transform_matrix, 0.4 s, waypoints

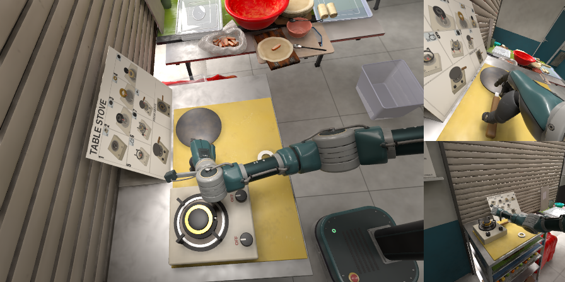R 726 -408 919, 33 -28 -90, -20 -95 22, 48, tips 15 3 125, 15 90 126, 6 43 74, -10 40 66, -21 39 59. Base. Camera 638 -76 1622, 1 -47 -88, -97 19 -12
matrix: 0.923 -0.204 0.327 0.726 -0.112 -0.954 -0.279 -0.408 0.369 0.221 -0.903 0.919; gripper: 0.048; thumb: 0.015 0.003 0.125; index: 0.015 0.090 0.126; middle: 0.006 0.043 0.074; ring: -0.010 0.040 0.066; little: -0.021 0.039 0.059
base: 0.000 0.000 0.000

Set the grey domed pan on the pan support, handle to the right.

matrix: 0.923 -0.204 0.326 0.725 -0.112 -0.954 -0.279 -0.409 0.368 0.221 -0.903 0.911
base: 0.001 -0.001 0.000
